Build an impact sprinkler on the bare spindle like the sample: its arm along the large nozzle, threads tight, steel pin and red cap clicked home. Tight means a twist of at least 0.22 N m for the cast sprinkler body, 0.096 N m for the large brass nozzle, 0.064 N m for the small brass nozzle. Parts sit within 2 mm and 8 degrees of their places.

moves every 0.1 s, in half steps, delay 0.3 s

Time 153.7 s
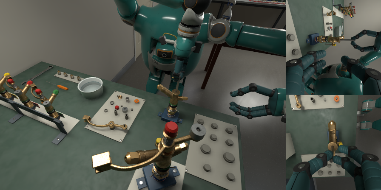C543 R530576356498600499538502592004t500490646i512518647m488505645e476514408 L574585335415534540473406522030t500524645i512477646m488477646e653559381

hold
Rt500501500m500500499
R500502500t500501500m500499500
R500500500t500499500i500501500m500501500
Rt500498500i500503500m500501500
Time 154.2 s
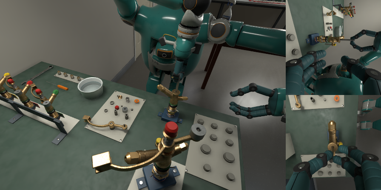C543 R530577356498600498538502592004t500490646i512518647m488505645e476514408 L574585335415534540473406522030t500524645i512477646m488477646e653559381

R500496500t500497500i500504500m500502500
R501476501t500496500i500505500m500504500
R506458506501500499500t500486499i500511500m500515501
R516466518501500496500i500509500m500516501
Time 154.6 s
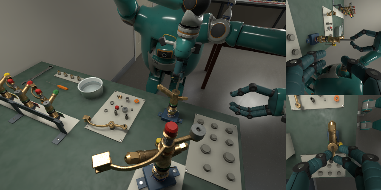C543 R529577356498600499538502592008t500488646i512520647m488507645e476514408 L574585335415534540473406522030t500524645i512477646m488477646e653559381

R523486528i500504500
R517504520501500499500t500496500i500498500m500507501
R506512506i500496499
R500518500i500496500
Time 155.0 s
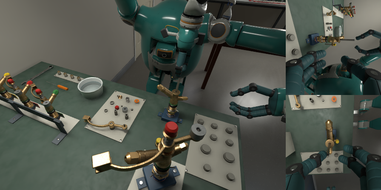C543 R532571359500600499538501592031t500476645i512529647m488520646e476512409 L574585335415534540473406522030t500524645i512477646m488477646e653559381

R500520500i500498500m500501500
R500524500
R500528500
Rt500498501
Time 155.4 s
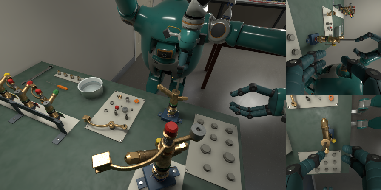C543 R533572360500600499538501592033t500475645i512526647m488524647e476512410 L574585335415534540473406522030t500524645i512477646m488477646e653559381

R499520501t500497502
Rt500496502
Rt500495502
R500518500503500497500t500500502i500496500m500496500
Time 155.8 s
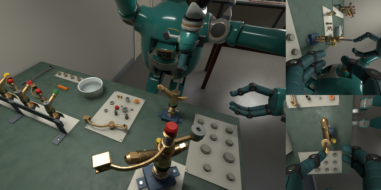C543 R533574360500600498538502592031t500477644i512525647m488525647e476512409 L574585335415534540473406522030t500524645i512477646m488477646e653559381

R496506499499500484500t500501502i500495500m500495500
R492496494493498470500t500502501i500495500m500495500
R484498482489500463500t500503501i500495500m500496500
R480506469487500462500t500506499i500495499m500495499e421520509
R483516475486500463500t500513496i500490497m500490497
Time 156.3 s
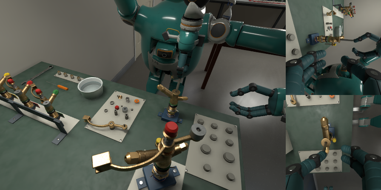C543 R533573360504600496539502592028t500478645i512523647m488522647e473512410 L575585335415534540473406521030t500524645i512477646m488477646e653559381

R489524489486500463500t500501500i500499500m500499500
R493526499486500463500t500497501i500502501m500502501
R494524500486500466500
R497514500490500479500
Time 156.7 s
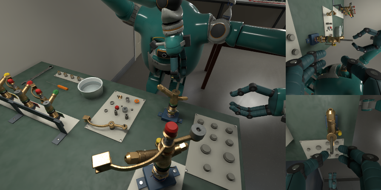C543 R531575355531594487538500592015t500484644i512516646m488516646e456515412 L574585335415534540473406522030t500524645i512477646m488477646e653559381

hold
hold
hold
hold
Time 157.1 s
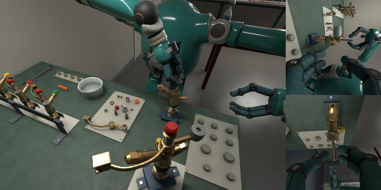C543 R530579355551583479538500592019t500482645i512518647m488517647e442522414 L574585335415534540473406522030t500524645i512477646m488477646e653559381

hold
R500502500
R500504500
hold
hold
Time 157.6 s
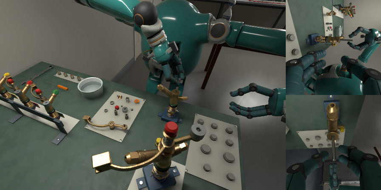C543 R530579355551583479538500592019t500481645i512518647m488518647e442523414 L574585335415534540473406522030t500524645i512477646m488477646e653559381

hold
R500502500t500504500i500495500m500495500
R500504500
R500506500t500504500i500495500m500495500
Rt500504500i500495500m500495500
Rt500504500i500495500m500495500
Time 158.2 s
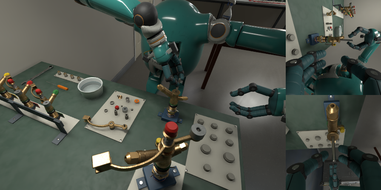C543 R530579355551583479538500592018t500482645i512517647m488517647e442523414 L574585335415534540473406522030t500524645i512477646m488477646e653559381

Rt500504500i500495500m500495500
Rt500504500i500495500m500495500
Rt500504501i500495500m500494500
Rt500502499i500498499m500497499
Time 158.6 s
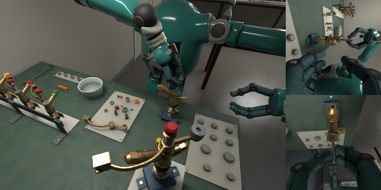C543 R530580355551583479538500592005t500488645i512510647m488510647e442523414 L574585335415534540473406522030t500524645i512477646m488477646e653559381

Rt500506497i500496498m500494497
R500498500t500511494i500493496m500491495
R500494500t500511494m500490494
Rt500512495i500492497m500489495
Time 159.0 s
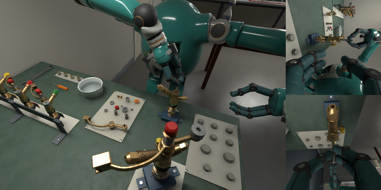C543 R530580355551583479538500592000t500490646i512506647m488508648e442523414 L574585335415534540473406522030t500524645i512477646m488477646e653559381

hold
Rt500511495
Ri500492496
Rt500510495
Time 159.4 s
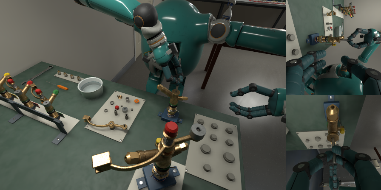C543 R530580355551583479538500592000t500491645i512505646m488508647e442523414 L574585335415534540473406522030t500524645i512477646m488477646e653559381

Rt500500501i500502501m500499500
Rt500480506i500526506m500518505
Rt500450505i500552505m500540505
Rt500440500i500557502m500562499
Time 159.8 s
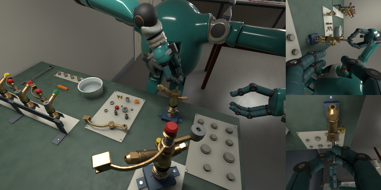C543 R530580355551583479538500592000t500491645i512505646m488508647e442523414 L574585335415534540473406522030t500524645i512477646m488477646e653559381

Rt500458497
Rt500475494i500526494m500530494
Ri500514495m500512496
hold
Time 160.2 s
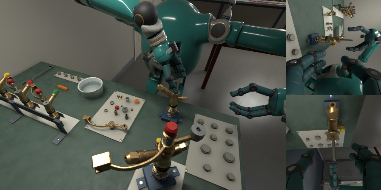C543 R530579355551583478538500592096t500441651i512554652m488554652e442523414 L575585335415534540473406522030t500524645i512477646m488477646e653559381

R499502501t500502499i500500499m500498499 L500500497500498500500
R492512506503502503500t500511499i500489499m500489499 L499500490500494500500
R482524510506504506500 L497498477500488500500
R475532514510506510500t500511499i500490499m500490499 L496498465500480500500
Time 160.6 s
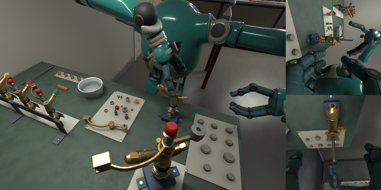C543 R530579355551583479538500592126t500426646i512573647m488573647e442523414 L574585335415534539473406521030t500524645i512477646m488477646e653559381

R469538517510508513500t500508500i500489500m500489500 L494500455500474500500
R467544521511510514500t500506500i500488500m500488500 L494500452500472500500
R463546523511510514500t500505500i500488500m500488500 L494500452500472500500
R462548524511508514500t500505500i500488497m500488498 L493500451500472500500
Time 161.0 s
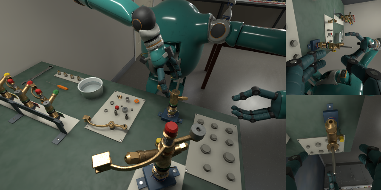C543 R525585357546587481541498591103t500439646i512560646m488560647e441523415 L574585329411534530470406518030t500524645i512477646m488477646e653559381

R460550523510508516500t500507500i500488492m500488493 L493500451500472500500
R460552523510510516500t500508500i500487487m500487488 L493498451500472500500
R460552523510510516500t500509498i500488487m500488486 L494498452500472500500
R459552524510510516500t500509494i500489491m500489490 L493500453500472500500
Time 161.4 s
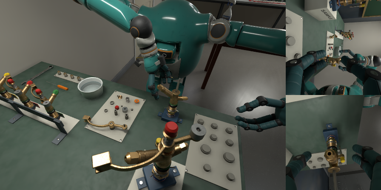C543 R516597363534593486549495587078t500447646i512542644m488543644e439522416 L572585316406534508467406511030t500524645i512477646m488477646e653559381

R460552525508510514500t500509491i500490496m500490495e504498499 L493500456500474500500e499492499
R462552524508510514500t500510489i500492499m500492499 L494500466500480500500
R462550521508508514500t500512489 L497500477499486501500
R460550523510508516500t500510492m500497500 L499502487
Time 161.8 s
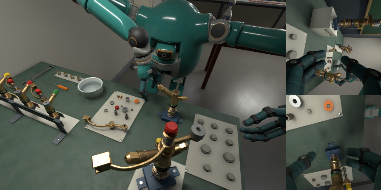C543 R508607367524597490555495583055t500457642i512529631m488529631e439523416 L571585307406534491465406504030t500524645i512477646m488477646e653559381

R463548523509510517500t500508496 L500500494500498500500
R467546521507510516500t500506499
R469542520507510516500t500502501
R473536516506508514500t500503500
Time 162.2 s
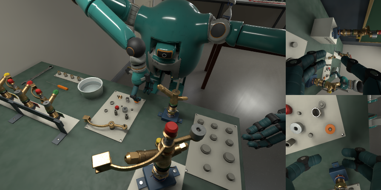C543 R499618372513599495561496579035t500470630i512523631m488523631e439523415 L570585302407534483466406502030t500524645i512477646m488477646e653558381

R479528513506506511500
R487516507503504506500
hold
hold
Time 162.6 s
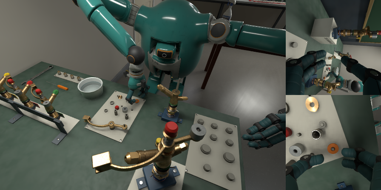C543 R493627376502600499567499575031t500475630i512522631m488523631e442525413 L570585302407534483465406501030t500524645i512477646m488477646e653558381

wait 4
R503498500
hold
R500500500
hold
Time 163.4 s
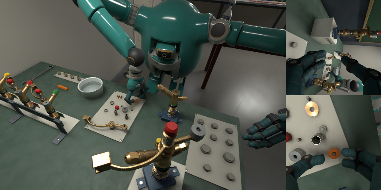C543 R491628377500600500568500574030t500476629i512522631m488523631e442525413 L570585302407534483465406501030t500524645i512477646m488477646e653558381

R499502501
R499514501
R499528501
R499526501
R500514500
R500506500
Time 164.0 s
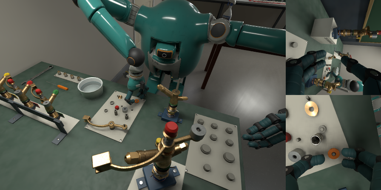C543 R491629377500600500568500574030t500476629i512522631m488523631e442526412 L570585302407534483465406502030t500524645i512477646m488477646e653558381

hold
hold
Rt500504500i500496500m500496500
Rt500511500i500488500m500488500
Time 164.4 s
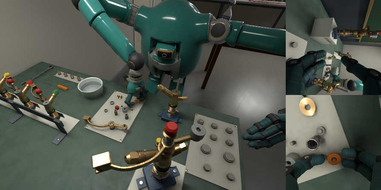C543 R491633377500600500568500574030t500476629i512522631m488523631e443528411 L570585302407534483465406501030t500524645i512477646m488477646e653558381

Rt500511500i500489500
Rt500500499i500499499m500499499
Rt500499498i500501498m500500498
Rt500501497i500500497m500499497
hold
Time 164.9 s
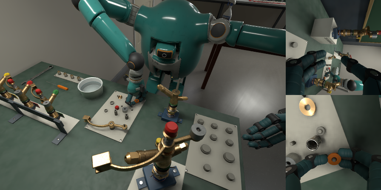C543 R491633377500600500568500574015t500483630i512515631m488516631e443528411 L570585302407534483465406501030t500524645i512477646m488477646e653558381

Rt500502500i500498500m500498500
hold
R500498500t500502500
R500494500i500498500m500498500
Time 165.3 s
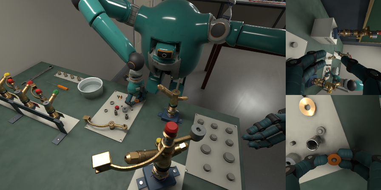C543 R491633377500600500568500574017t500482628i512516629m488516629e443528411 L570585302407534483465406501030t500524645i512477646m488477646e653558381

R500490500t500503499i500497499m500497499
R500482500
R501472499e503480508 L500500503
R513452493501498501500t500503499 L500500511500506500500
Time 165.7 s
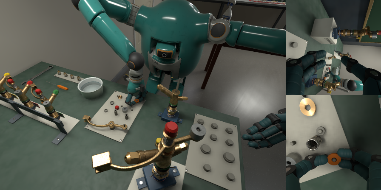C543 R491632377500600500568500574016t500482629i512515630m488516630e443528411 L570585302407534483465406501030t500524645i512477646m488477646e653558381

R525430486501494501500 L503500523500512500500
R535416482500490500500 L506500534500520500500
R542410477500486500500 L507500544500526500500
R547406473500486500500 L506500548500528500500
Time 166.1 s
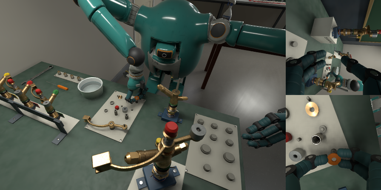C543 R492626376500600500567500574015t500482629i512515630m488516630e443524413 L570585303407534485465406502030t500524645i512477646m488477646e653558381

R549408470500486500500 L507502549500528500500
R552408467500486500500 L507500549500528500500
R558414465500486500500 L507500549500528500500
R565420460500486500500 L507500549500528500500
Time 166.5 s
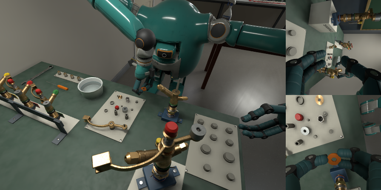C543 R503604371500600500559500581015t500483629i512515630m488516630e450516414 L572585314406534504466406509030t500524645i512477646m488477646e653558381

R569430459500486500500 L506502548501528499500
R574440458500488500500 L507502547500526500500
R571448458500488500500i500497498 L506500545500526500500
R562458463499488499500m500497499 L504498535500520500500
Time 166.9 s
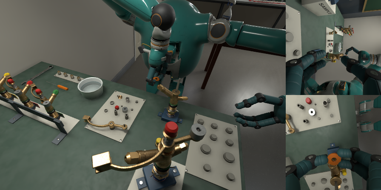C543 R514587364499600500551500586015t500483629i512515630m488516630e458513412 L573585324408534520469406515030t500524645i512477646m488477646e653558382

R547470470499490499500 L503500523500514500500
R525484483t500504499i500497499 L500500511
R508496494 L500500503
hold
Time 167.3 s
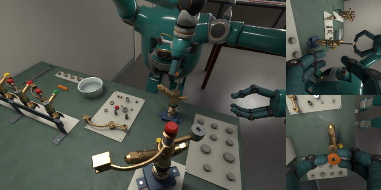C543 R530575355500600500542500591015t500483629i512514629m488515630e478515407 L574585334414534537472406521030t500524645i512477646m488477646e653559381

L500500500
hold
hold
R497512500494500494500e480490509
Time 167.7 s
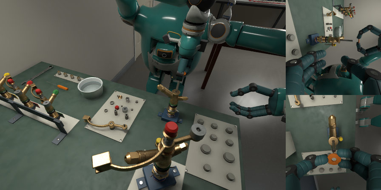C543 R532574354500600500541500591015t500483630i512514629m488515630e479515407 L574585335414534539473406521030t500524645i512477646m488477646e653559381

R496522501489500489500e459490510
R494522503487500487500e458492509
R497520503490500490500e467498504
R499520501
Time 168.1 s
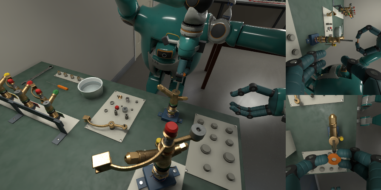C543 R532575353503600497541502591015t500483630i512514630m488515630e478515407 L575585335414534539473406521030t500524645i512477646m488477646e653559381

R499524501499500499500
R497542500
R494558500
R497560500
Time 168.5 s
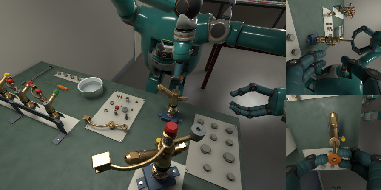C543 R532581354508599491541505591015t500483630i512514630m488515630e470515408 L575585335414534539473406521030t500524645i512477646m488477646e653559381

R500550500
R500530500
hold
hold
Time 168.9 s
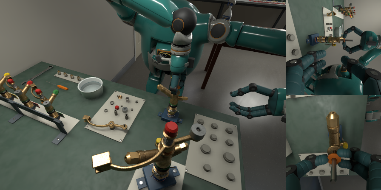C543 R531591354508599491541505591015t500483630i512514630m488515631e469518406 L574585335414534539473406521030t500524645i512477646m488477646e653559381

hold
Rt500502499i500498500m500498500
R497500500t500499500i500499500m500499500
Rt500498500i500502500m500501500
R500498500t500497500i500503500m500503500
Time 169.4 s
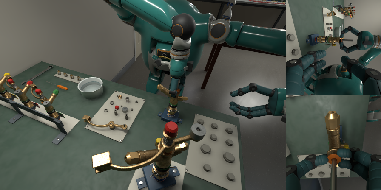C543 R531594354508599491541505591015t500483629i512514629m488516631e469519406 L574585335414534539473406521030t500524645i512477646m488477646e653559381

R500494500t500496500i500505500m500505500
R496486501t500493500i500509500m500509499
R480478506500498500500t500493501i500509501m500508500
R463474506501496501500t500495500m500506500
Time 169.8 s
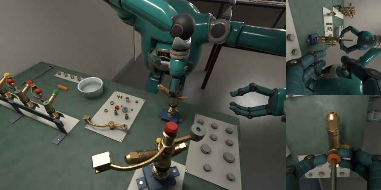C543 R531593354508599491541505591019t500480630i512516629m488517631e469519406 L574585335414534539473406521030t500524645i512477646m488477646e653559381

R443478494501494501500
R429486480501490501500
R418502469504490501500
R412518463504492501500
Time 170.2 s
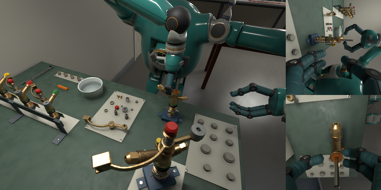C543 R525589354508599492539505592035t500473630i512525630m488525631e466517407 L574585335414534539473406521030t500524645i512477646m488477646e653559381

R411538465501492501500
R409550466501490501500
R412558469503490503500
R415564472503490503500e469542497
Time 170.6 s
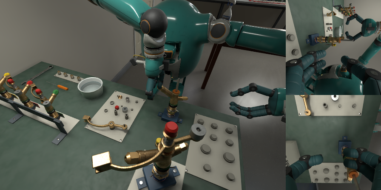C543 R507590348508600494533503594036t500473630i512526630m488526631e456521408 L574585335414534539473406521030t500524645i512477646m488477646e653559381

R418568477501492501500e473540496
R417568482501492501500
R419566487501490501500
R425562490501490501500
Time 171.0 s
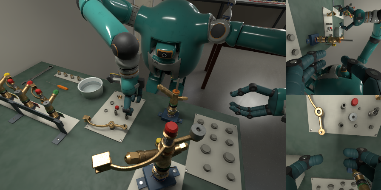C543 R486605341506600497525501597036t500473630i512526630m488526631e447532407 L575585335414534539472406521030t500524645i512477646m488477646e653559381

R438554494501492501500
R452542497501494501500
R473524499
hold
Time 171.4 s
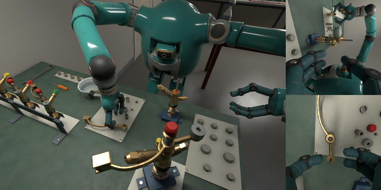C543 R471617338506600499519500598036t500473630i512526630m488526631e442540407 L574585335414534539472406521030t500524645i512477646m488477646e653559381

hold
hold
R503522500
R503540500500498503500
R501534499
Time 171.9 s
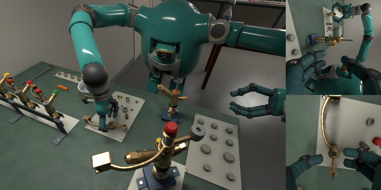C543 R466622338505600499517500599036t500473630i512526630m488526631e440544407 L574585335414534539473406521030t500524645i512477646m488477646e653559381

R500514497
hold
hold
hold
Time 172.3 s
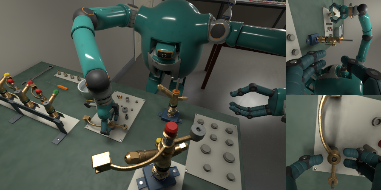C543 R467628338504600499516500599036t500473630i512526630m488526631e441547406 L574585335414534539473406521030t500524645i512477646m488477646e653559381

Rt500511500i500492501m500492500
R500502500t500513500i500488501m500488500
Rm500488500
Rt500502498i500498498m500498498
Rt500507494i500495495m500495496
